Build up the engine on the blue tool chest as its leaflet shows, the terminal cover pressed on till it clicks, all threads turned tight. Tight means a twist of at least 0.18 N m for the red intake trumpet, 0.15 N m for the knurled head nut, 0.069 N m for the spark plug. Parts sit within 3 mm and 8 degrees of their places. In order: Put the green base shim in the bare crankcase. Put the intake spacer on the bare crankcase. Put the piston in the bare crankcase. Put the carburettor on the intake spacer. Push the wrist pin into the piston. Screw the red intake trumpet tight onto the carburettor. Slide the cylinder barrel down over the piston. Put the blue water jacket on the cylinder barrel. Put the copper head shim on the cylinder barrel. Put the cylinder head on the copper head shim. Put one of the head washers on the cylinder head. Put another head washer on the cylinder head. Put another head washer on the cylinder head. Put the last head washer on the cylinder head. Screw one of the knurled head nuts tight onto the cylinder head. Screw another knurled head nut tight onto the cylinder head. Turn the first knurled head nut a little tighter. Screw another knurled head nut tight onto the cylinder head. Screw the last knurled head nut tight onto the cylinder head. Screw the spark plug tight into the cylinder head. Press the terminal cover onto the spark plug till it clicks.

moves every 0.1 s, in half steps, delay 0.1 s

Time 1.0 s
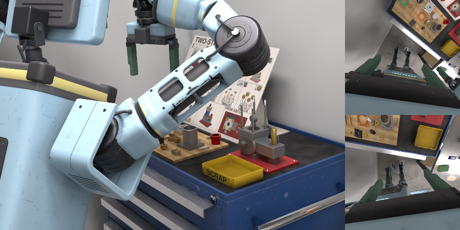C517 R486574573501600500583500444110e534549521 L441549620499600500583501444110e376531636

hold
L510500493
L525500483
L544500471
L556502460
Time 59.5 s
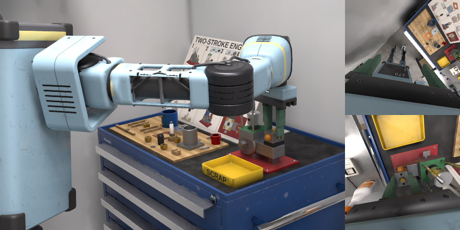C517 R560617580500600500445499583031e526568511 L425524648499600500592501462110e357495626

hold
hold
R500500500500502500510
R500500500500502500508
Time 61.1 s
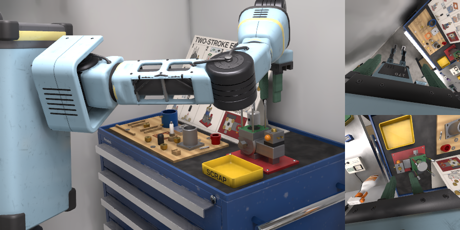C517 R557594582500600501446499584035e527565516 L425524647499600500592501462110e357495626

R431496562500506500500
R425506569500506500496
R422512571500506500500
R425514569500506500496e510484546
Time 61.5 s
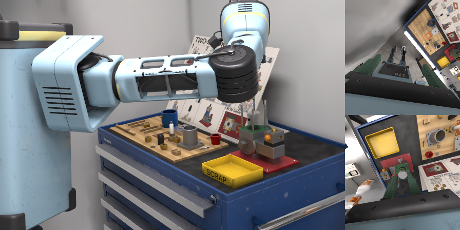C517 R542593596501600501450500586027e529563523 L425524648499600500592501462110e357495626

R432530564501506502500
R437550557501506502496
R450574543498506501500
R465582533500504500500
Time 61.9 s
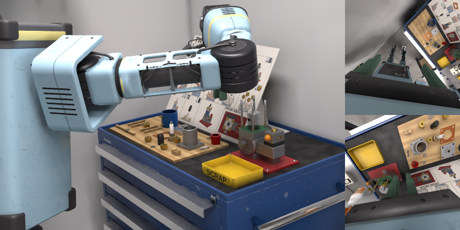C517 R528602609500600500454500589019e531561533 L425524648499600500592501462110e357495626

R476574523503504501500
R481558516
R487542509500502500500
R494530505500502500497
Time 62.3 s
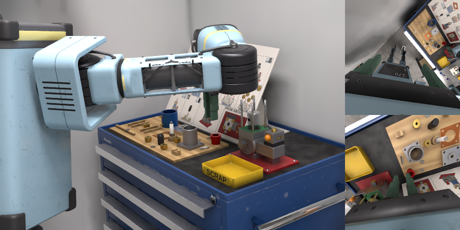C517 R523616614500600501456500590019e532564537 L426524647499600500592501462110e357495626

R496524502
R500522500
hold
R500504500
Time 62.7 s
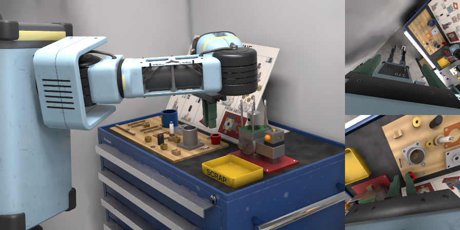C517 R522621614500600500457500590016e532565538 L425524648499600500592501462110e357495626

hold
R500500500
hold
hold
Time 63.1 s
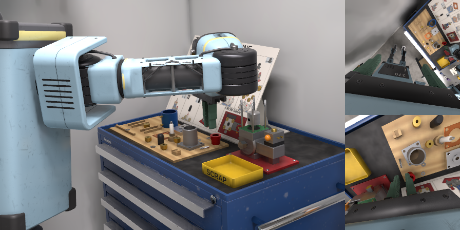C517 R522622614500600501457500590016e532565538 L425524648499600500592501462110e357495626

hold
hold
hold
hold
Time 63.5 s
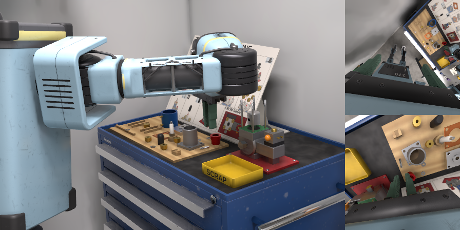C517 R522622614500600501457500590016e532565538 L425524648499600500592501462110e357495626

hold
hold
hold
hold
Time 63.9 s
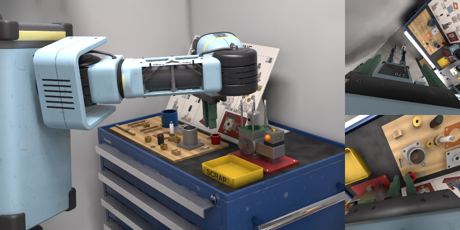C517 R522622614500600501457499590016e532565538 L425524648499600500592501462110e357495626

hold
R496516497499496498500
R494532496499494498500
R494544496
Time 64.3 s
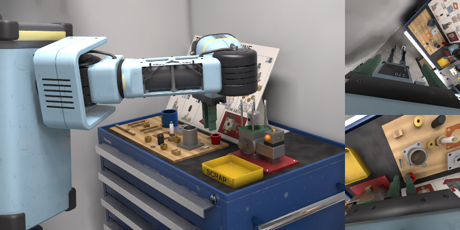C517 R521624614501600500455500589016e532566538 L425524648499600500592501462110e357495626

R497550499500498500500
R500548500
R502538499e500502509
R500524500
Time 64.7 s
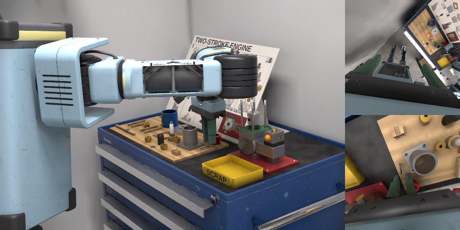C517 R521634614501600500454500589016e532568539 L426524648499600500592501462110e357495626

R500514500
R500508500
hold
hold
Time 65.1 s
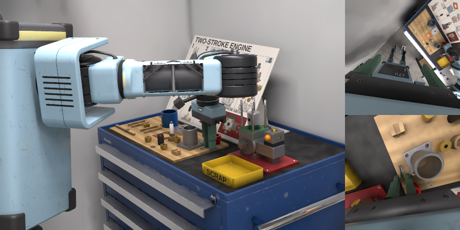C517 R521637614501600500454500589016e532568539 L425524647499600500592501462110e357495626

R500500500500500500484
hold
hold
hold
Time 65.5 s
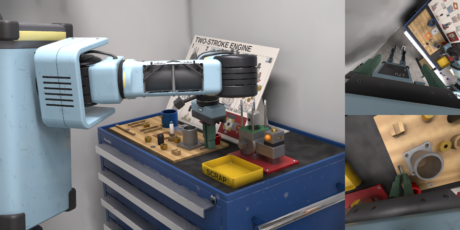C517 R521637614501600500454500589007e532568539 L425524648499600500592501462110e357495626

hold
hold
hold
hold
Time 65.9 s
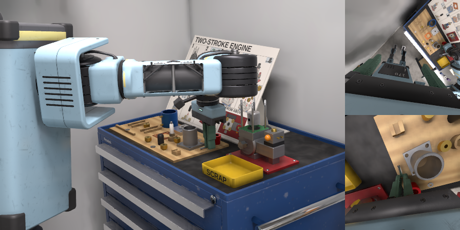C517 R521637614501600500454500589007e532568539 L425524648499600500592501462110e357495626

hold
hold
hold
hold
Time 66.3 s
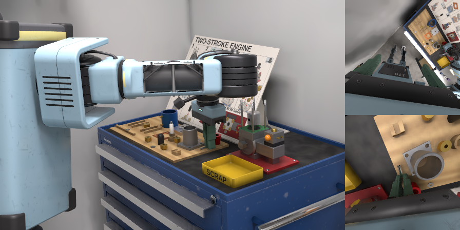C517 R521637614501600500454500589007e532568539 L425524648499600500592501462110e357495626

R500478500
R500452500500498500500
R499426498500492500500
R502412495498482501500
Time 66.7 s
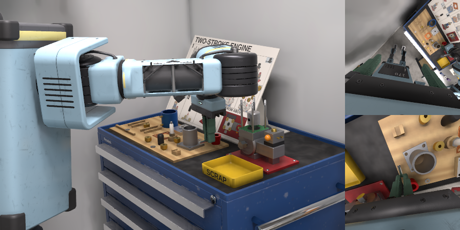C517 R521630614501600500453500588007e532567538 L426524648499600500592501462110e357495626

R506416490498460501500
R510432484498436501500
R511450481500424500500
R512462480500420500500
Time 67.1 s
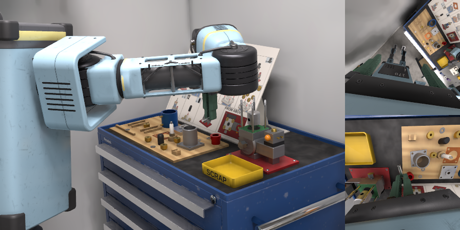C517 R522613611501600500424500565007e531564536 L425524648499600500592501462110e357495626

R512470480499420498500
R511474481499420498500
R511474481500420500500
R512474480498422501500
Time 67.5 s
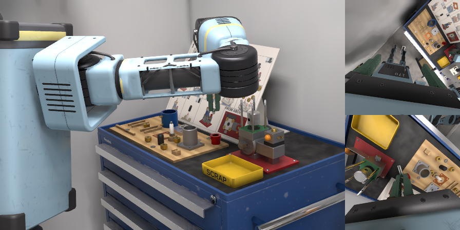C517 R525607607501600501401501511007e531564532 L425524648499600500592501462110e357495626

R512474480498422501500
R511476481500420500500
R510476479500420500500
R511476478500422500500
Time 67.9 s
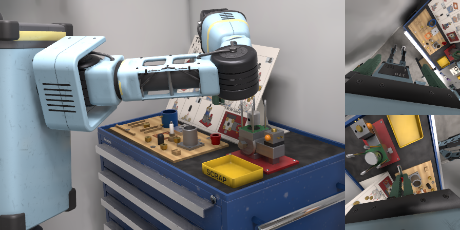C517 R527601603501600501412501453007e530564528 L425524648499600500592501462110e357495626

R513478478498420501500
R512480480500420500500
R513484478499420498500
R514486475499420498500
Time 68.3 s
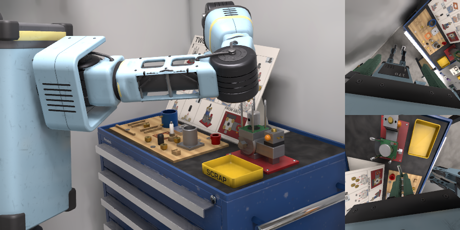C517 R530596598500600501454501411007e530564524 L425524648499600500592501462110e357495626

R514488475498420501500
R516490474498422501500
R517496471500422500500
R515502472500422500500
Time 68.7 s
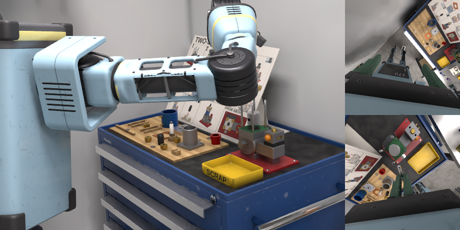C517 R534594592500600500512500401007e529564520 L425524648499600500592501462110e357495626

R512516476500434500500
R511530481499448498500
R505538488499472498500
R503536496500490500500
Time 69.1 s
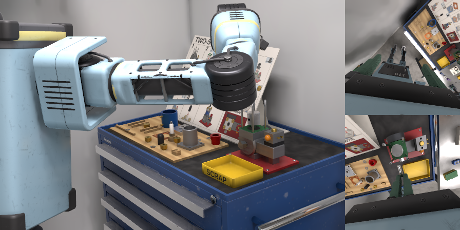C517 R536598587500600500554500416007e527565515 L425524647499600500592501462110e357495626

R502520499
R500506500
hold
hold
